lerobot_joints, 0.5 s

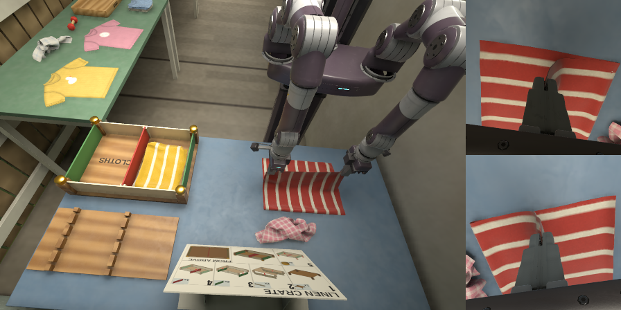R joints -10 50 26 94 -1 9 -87, 418 -128 905, 0 0 -100, -99 -14 1, 2. L joints -4 42 34 104 -2 0 -77, 364 167 913, 0 0 -100, 99 13 0, 2. Torso joints 862. Base. Camera 870 -248 1644, -55 -5 -83, -18 98 6
{"right_j1.pos": -9.8, "right_j2.pos": 50.1, "right_j3.pos": 26.2, "right_j4.pos": 94.4, "right_j5.pos": -0.7, "right_j6.pos": 9.4, "right_j7.pos": -87.3, "right_grip.pos": 2, "left_j1.pos": -4.1, "left_j2.pos": 42.2, "left_j3.pos": 33.9, "left_j4.pos": 104.2, "left_j5.pos": -1.7, "left_j6.pos": -0.4, "left_j7.pos": -76.5, "left_grip.pos": 2, "t1.pos": 862.4, "forward.pos": 0.0, "left.pos": 0.0, "turn_left.pos": 0.0}

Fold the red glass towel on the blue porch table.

{"right_j1.pos": -10.1, "right_j2.pos": 52.8, "right_j3.pos": 32.3, "right_j4.pos": 95.2, "right_j5.pos": -2.1, "right_j6.pos": 0.0, "right_j7.pos": -85.6, "right_grip.pos": 0, "left_j1.pos": -5.9, "left_j2.pos": 47.0, "left_j3.pos": 39.8, "left_j4.pos": 103.9, "left_j5.pos": 0.6, "left_j6.pos": -11.0, "left_j7.pos": -77.0, "left_grip.pos": 6, "t1.pos": 862.5, "forward.pos": 0.0, "left.pos": 0.0, "turn_left.pos": 0.0}
